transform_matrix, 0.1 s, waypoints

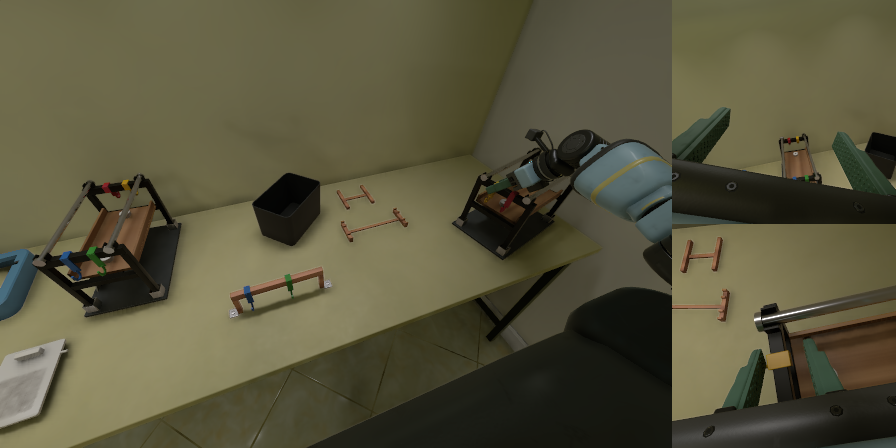R 580 -664 192, 59 15 -80, 24 -97 -1, 42. L 406 401 616, 99 -12 -7, -14 -92 -37, 110. Base. Head -20 44. Camera 159 -28 638, 68 -25 -70, -34 -94 0
right matrix: 0.775 0.239 0.586 0.580 0.187 -0.971 0.149 -0.664 0.604 -0.006 -0.797 0.192; gripper: 0.042
left matrix: 0.019 -0.135 0.991 0.406 -0.371 -0.921 -0.119 0.401 0.928 -0.365 -0.067 0.616; gripper: 0.110
base: 0.000 0.000 0.000
head: -0.348 0.769

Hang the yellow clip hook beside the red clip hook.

right matrix: 0.776 0.235 0.586 0.578 0.185 -0.972 0.145 -0.664 0.603 -0.004 -0.797 0.197; gripper: 0.045
left matrix: 0.021 -0.135 0.991 0.406 -0.372 -0.921 -0.117 0.401 0.928 -0.366 -0.069 0.616
head: -0.338 0.767
